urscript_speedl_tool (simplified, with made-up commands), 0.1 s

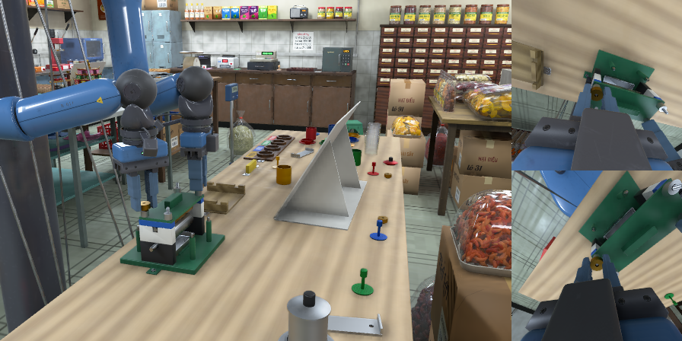R -222 315 847, 0 100 0, 80 0 60, 23. L -129 316 976, 0 100 0, -16 0 -99, 23. Base. Camera 1273, 0 28 96, 100 -1 0

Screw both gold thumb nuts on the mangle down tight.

right: speedl(in_tool([0.000, 0.000, 0.000, 0.00, 0.00, 0.17]), a=5)
right: rq_move(255)
left: speedl(in_tool([-0.005, 0.002, -0.002, 0.00, 0.00, 0.16]), a=5)
left: rq_move(255)
set_base([0.000, 0.000, 0.00])
